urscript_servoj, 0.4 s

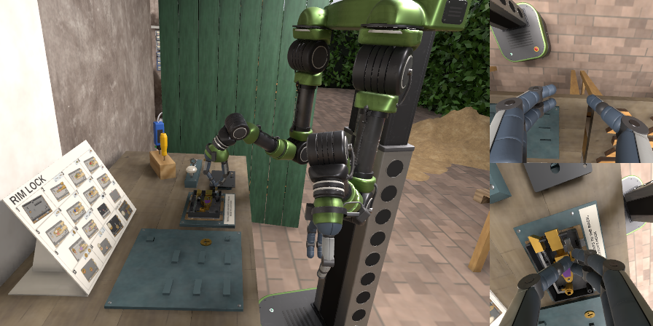R joints -20 -7 127 -26 -89 -142, 434 -143 88, 0 1 -100, -91 42 1, 0, tips 0 -7 146, 12 9 147, -12 5 145. L joints 38 -1 139 -23 -103 -156, 324 466 183, 0 0 -100, 27 96 -1, 45, tips 0 32 145, 12 -31 146, -12 -30 147. Torso joints 669. Base. Camera 639 960 616, -25 -89 -37, -97 25 6
servoj([-0.3465, -0.1242, 2.2141, -0.4591, -1.5523, -2.4786]) # right
rq_move(255) # right
set_thumb([0.000, -0.007, 0.146]) # right
set_index([0.012, 0.009, 0.147]) # right
set_middle([-0.012, 0.005, 0.145]) # right
servoj([0.6698, -0.0186, 2.4336, -0.3973, -1.8049, -2.7285]) # left
rq_move(164) # left
set_thumb([0.000, 0.032, 0.145]) # left
set_index([0.012, -0.031, 0.146]) # left
set_middle([-0.012, -0.030, 0.147]) # left
set_torso([0.669])
set_base([0.000, 0.000, 0.0000])

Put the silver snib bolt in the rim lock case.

servoj([-0.3196, -0.1606, 2.2108, -0.4556, -1.5187, -2.4768]) # right
set_thumb([0.000, -0.003, 0.144]) # right
set_index([0.012, 0.002, 0.144]) # right
servoj([0.6686, -0.0184, 2.4330, -0.3984, -1.8045, -2.7280]) # left
